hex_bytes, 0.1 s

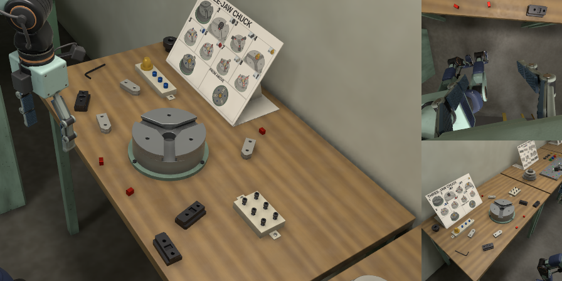R -278 730 827, 0 100 0, 80 0 -60, 106. Base. Camera 1049, 5 66 75, 100 -8 0

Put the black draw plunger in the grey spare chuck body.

92D76F8398017FC7997F0800800800
